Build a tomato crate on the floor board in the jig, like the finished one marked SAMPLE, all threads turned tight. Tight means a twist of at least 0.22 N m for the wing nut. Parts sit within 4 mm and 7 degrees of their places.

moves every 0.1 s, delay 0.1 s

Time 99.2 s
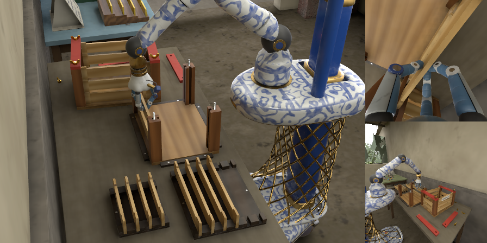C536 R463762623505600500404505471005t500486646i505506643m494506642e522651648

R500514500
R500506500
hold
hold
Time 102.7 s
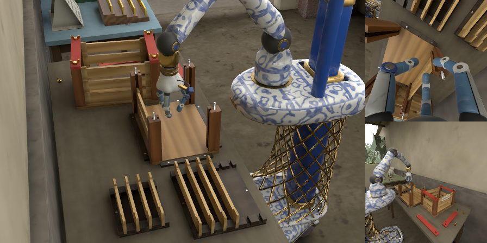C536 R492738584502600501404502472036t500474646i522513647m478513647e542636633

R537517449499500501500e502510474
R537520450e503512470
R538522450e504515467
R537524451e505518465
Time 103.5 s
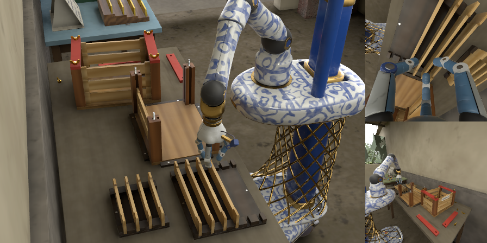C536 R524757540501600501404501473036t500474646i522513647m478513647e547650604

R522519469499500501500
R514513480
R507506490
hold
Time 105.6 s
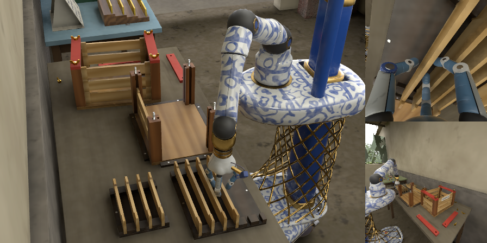C536 R531783539500600500404500473036t500474646i522513647m478513647e546662594

Rt500512500i489494500m511494500
Rt500511500i494497499m505497499
Rt500505500i495497499m505497499
Rt500503498i494496497m505496497
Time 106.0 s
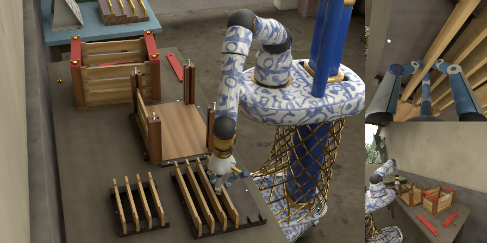C536 R531783539500600500404500473014t500485647i513508647m487508647e546662594

Rt500508494i487491492m513491492
Rt500515491i482488488m518488488
Rt500517491i486489490
Rt500517491i489489492m511490492
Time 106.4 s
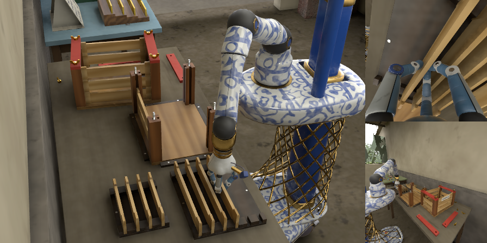C536 R531783539500600500404500473005t500485646i506506644m494506644e546662594

hold
Ri490489492m510489493
Ri490488492
R500493500
R500482500i491488492m509488492
R497468504
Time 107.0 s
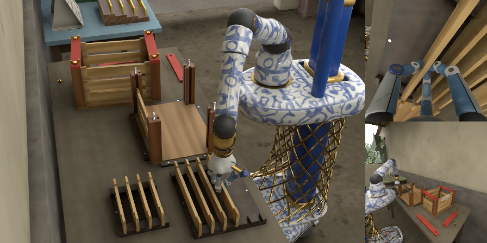C536 R531781539500600500404500473005t500485646i506505644m494505644e546662594

R493453509
R489443514i491487492m508488493
R487439517
R485438519e504470534
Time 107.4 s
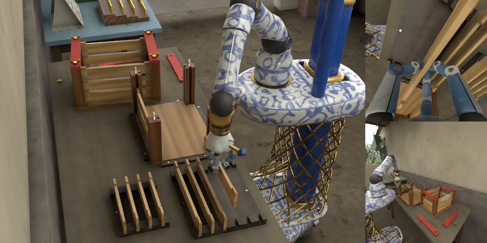C536 R528761543499600499404499473005t500485646i506505644m494505644e548650603

R485438520t500518490i492487492m507487493
R483439522
R480442525i493487493
R475448532
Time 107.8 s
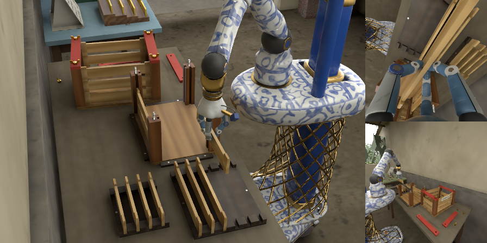C536 R521734552499600499404499473005t500485646i506505644m494505644e552637617

R469456538i494486493m506487494
R464469544501500499500
R460484548
R458497551
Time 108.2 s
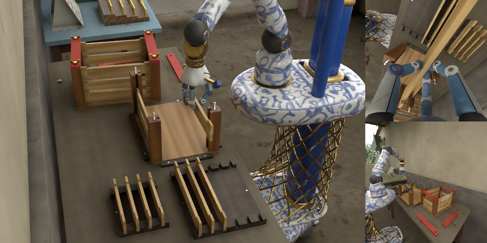C536 R507718569500600499404500473005t500485646i507504644m494505644e554631630

R458504552t500519489i495486494m504487494
R458508552
R459510551
R459511551
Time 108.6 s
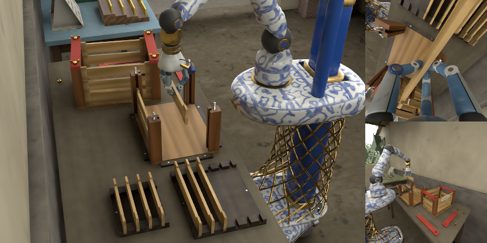C536 R489720591501600500404500473005t500485646i507504645m494504644e550630638

R459511551
R460512550
R463512547
R469511539
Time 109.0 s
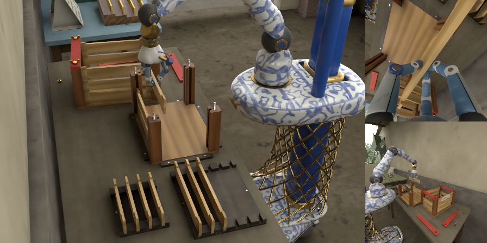C536 R472726613501600500404501473005t500484646i507504645m494504644e542634643

R478508527
R487504516
hold
hold
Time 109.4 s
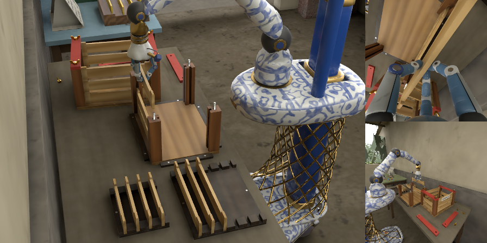C536 R463729623501600500404500473005t500484646i507504645m494504644e536638647

Rt500520488i496487494m503487495
hold
hold
R500504500502500500500
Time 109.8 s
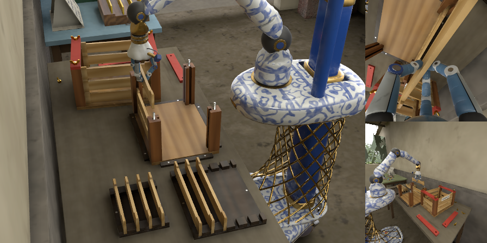C536 R463729623500600500404500473005t500484646i507504645m493504644e536638647

R499509500504500500500
R498511500504500500500
R498510500504501500500
R500509500
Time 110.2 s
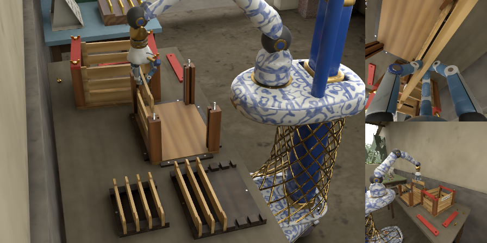C536 R463732624500600505404502473005t500484646i507504645m493504644e534639646

R500508500501500500500
R501506501500499500500
R501505501500499500500
R501504500
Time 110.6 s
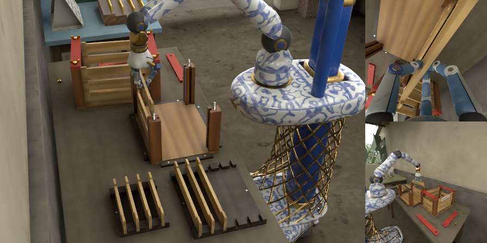C536 R463736624501600506404502473005t500484646i507504645m493504644e533640644

R501503499501499500500
R500503498500500500500e497502502
R499504497499500500500
R498505499498500500500
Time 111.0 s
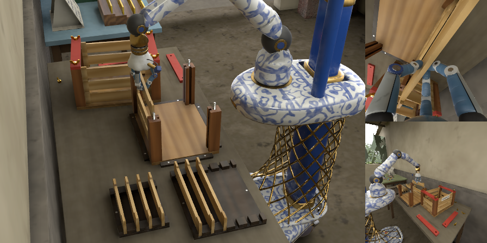C536 R463737623501600507404502473005t500484646i507504645m493504644e532641645

R499504499497500499500
R501503500497501499500
R502503501497501499500
R502503501498501499500
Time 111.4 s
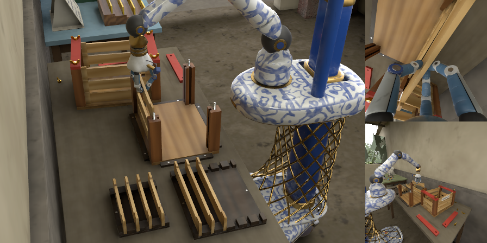C536 R463739623502600503404502473005t500484646i507504645m493504644e531642646

R502503500498501500500
R501503499498500500500
R499502498498499499500
R499502498
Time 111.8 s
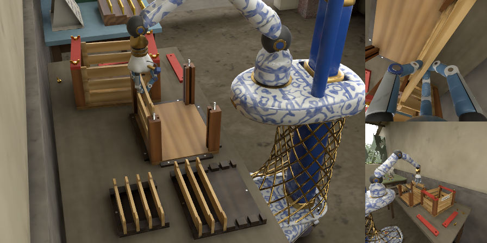C536 R463741623502600500404502474005t500484646i506504644m493504645e531642647

hold
hold
hold
R500500500
R500500502
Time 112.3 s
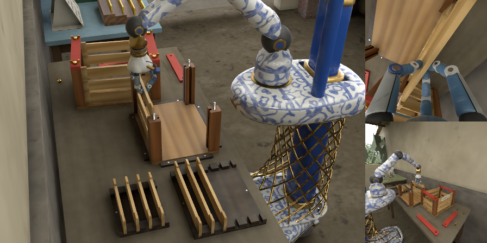C536 R463741623503600500404503473005t500484646i506504644m493504645e530643647

R500502502
R500504501
R500510500
R500515500
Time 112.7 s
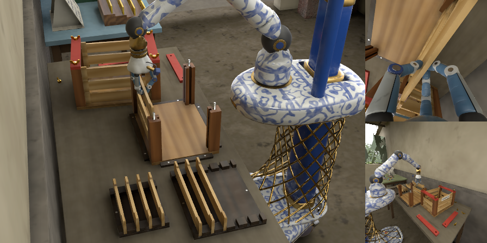C536 R463743623503600499404503473005t500484646i507504644m493504644e530643648

R500517500
R500517500
R500514500500500501500
R500510500
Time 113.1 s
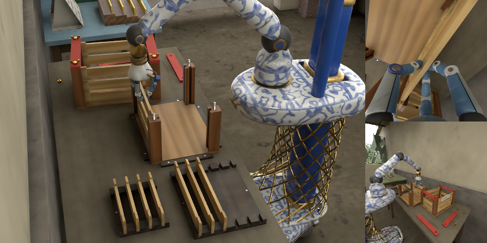C536 R463750623503600499404503473005t500484646i507504644m493504644e527645647

R500505500
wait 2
Rt500511495i497495498m503495498
Rt500499500i499500500m501500500
Ri501500500m499500500
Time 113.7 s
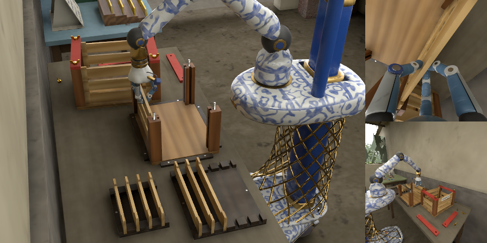C536 R463752623502600499404502473006t500484646i507504645m493505645e526646647

Rt500499500i502500500m498500500
Rt500499500i502501500m497501500
Rt500498500i503501500m497501500
Rt500493500i511505501m489505501
Ri510505501m490505501
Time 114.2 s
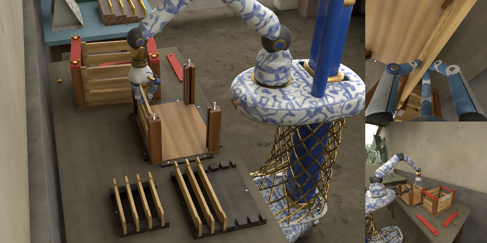C536 R463752623502600499404502473013t500480647i510506645m490506645e526646647

Rt500497500i508504501m492504501
Rt500501500i504502501
Rm498501501
hold
Ri501501500
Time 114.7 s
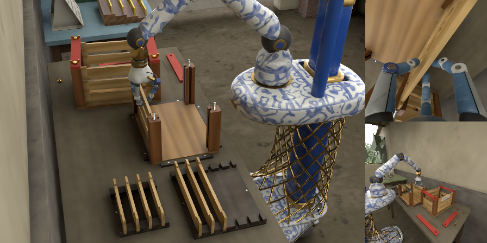C536 R463752623502600499404502473030t500477647i519511646m480511647e526646647

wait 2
R500489500t500497500i503502500m497502500
R500476500
R501462500500498501500i502501500
R501456500501497501500
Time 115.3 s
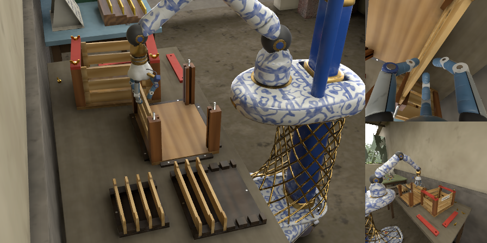C536 R463747623502600499404502473035t500475647i522513646m478512647e528644647

R501461500501497501500
R500473500500497501500
R500486501
hold
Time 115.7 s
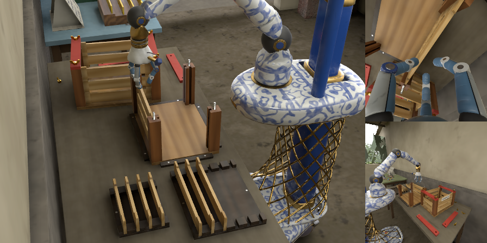C536 R463731623500600500405500469036t500474647i522513646m477513647e534639648

hold
hold
hold
hold
B500504500
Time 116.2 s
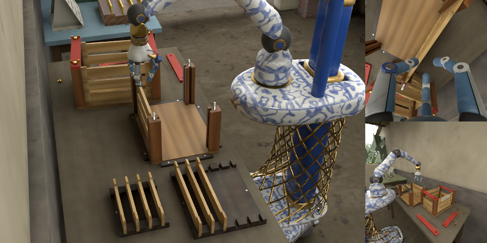C536 R463730623500600500405500469036t500474647i522513646m477513647e535638648

B500512500
B500520500
B500528500
B500535500
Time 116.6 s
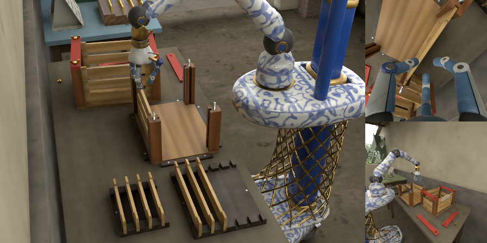C536 R464730617500600500405500468036t500474647i522513646m477513647e536638643

B500541500
B500546500
B500550500
B500552500
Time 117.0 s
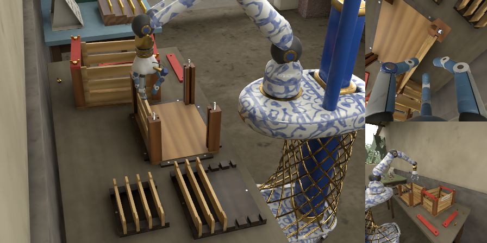C536 R469730600500600500405500469036t500474647i522513646m477513647e541638627

B499552500
B499552500
B500550500
B500546500
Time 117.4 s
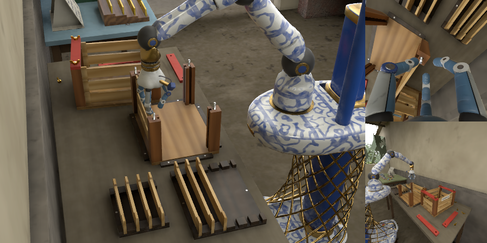C536 R476730578500600500405500469036t500474647i522513646m477513647e547638605

B500541500
B500535500
B500528500
B500520500
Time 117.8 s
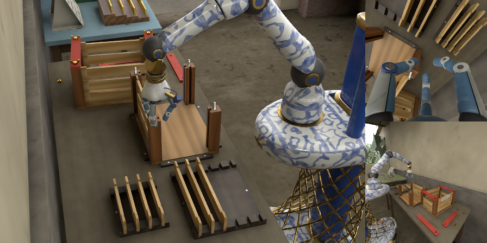C536 R480730562500600500405500468036t500474647i522513646m477513647e551638588

B500512500
hold
hold
hold
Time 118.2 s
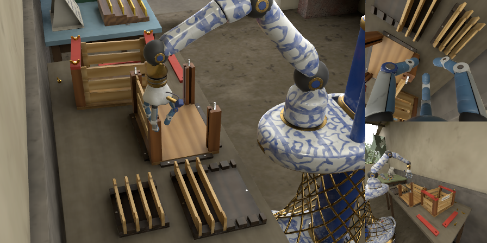C536 R481730558500600500405500469036t500474647i522513646m477513647e553638582

hold
hold
hold
R508506494
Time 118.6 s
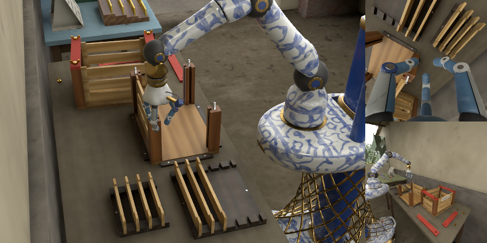C536 R481730558500600500405500469036t500474647i522513646m477513647e553638582

R517514487
R528522478500501500500
R537529471500502500500
R542533466
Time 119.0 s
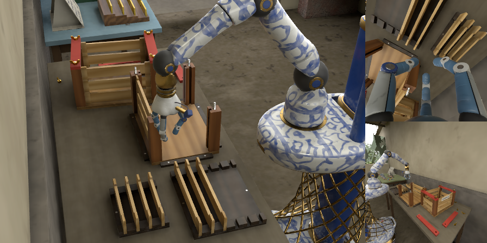C536 R490738551500600500405500469036t500474647i522513646m477513647e555637580

R544535465500501500500
R545535465500502500500
R545535465
R543533466499501499500
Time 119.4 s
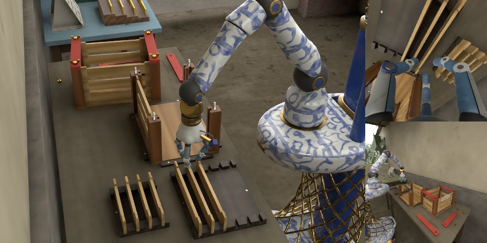C536 R509753536499600501404500472036t500474647i522513646m477513647e559636572

R539530469499501499500
R530523477
R520516485
R509507493
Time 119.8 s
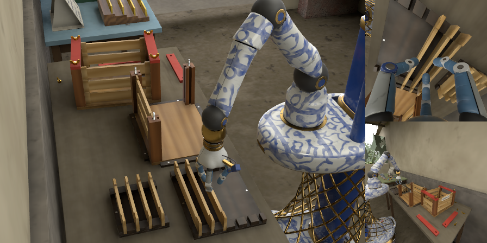C536 R524765524500600500404500473036t500474647i522513646m477513647e559639562

R503502498
hold
R500500500500501500500
hold
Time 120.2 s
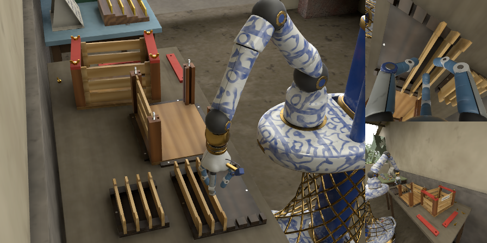C536 R526766523500600500404500473036t500474647i522513646m477513647e560639561

hold
R498504508
R496510516
R494516524
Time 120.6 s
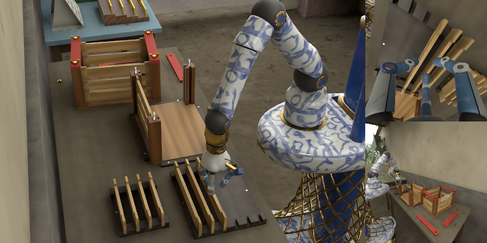C536 R525767525500600500403500474036t500474647i522513646m477513647e559640561

R493520528
R495525524
R496528516
R498524507
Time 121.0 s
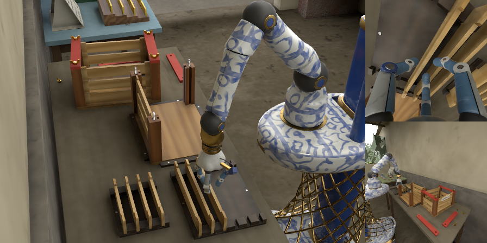C536 R523777535500600500404500474036t500474647i522513646m477513647e554643563

R499517502
R500508500
hold
hold
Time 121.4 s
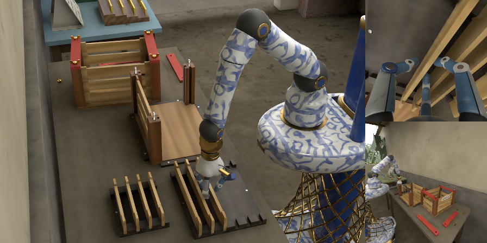C536 R522783536500600500403500474036t500474647i522513646m477513647e549648561

R500500500t500503500i498499500m503498500
Rt500509500i493496500m508496500
Rt500512500i490494500m511494500
Rt500512500i490494500m511494500
Rt500503498i496498498m504497498
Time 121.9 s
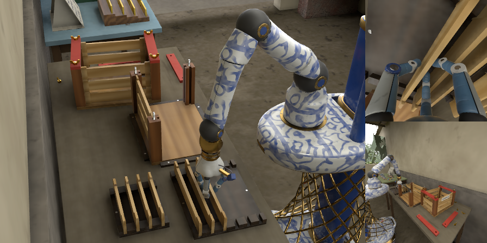C536 R522783536500600500403500474022t500482647i517510647m483510647e549648561

Rt500508496i491495495m509494494
Rt500514492i485491490m515490489
Rt500517491i484489489m516489489
Ri490490492m511489492
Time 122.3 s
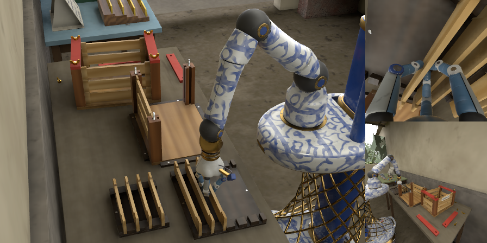C536 R522783536500600500404500474007t500486646i508507644m493507644e549648561

Rt500517491i492490494m509490494
Rm508489494
Rt500516491i493489494
hold
R500498500
R500488501i493488494m507488494
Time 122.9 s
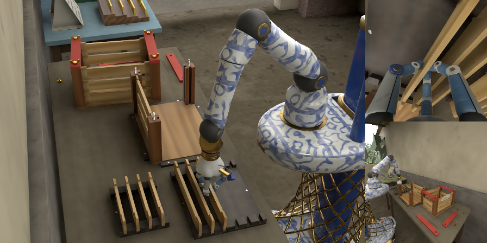C536 R522783536500600500403500474005t500486646i507506643m494506644e549648561

R500475504
R500462515
R499452527t500517491i494488494m506488493
R498447536
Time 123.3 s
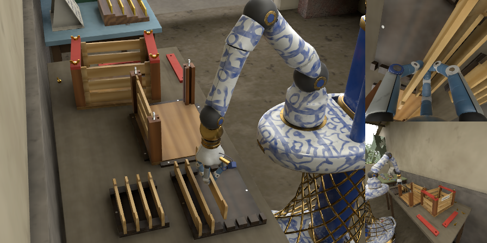C536 R522771541500600500404500474005t500486646i507505644m494506644e555641566

R498446540
R498447542i495488494m505487494
R498447542
R498446542
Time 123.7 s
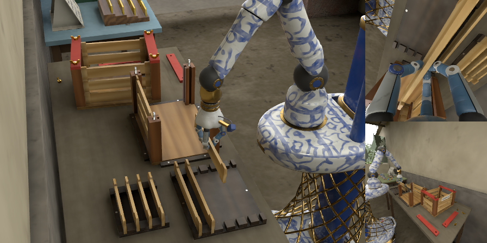C536 R521748558499600500404499474005t500485646i507505644m494505644e571628581

R498446542t500518490i496488495m504487495
R498448543
R497451546
R496462551i497487495m503487495
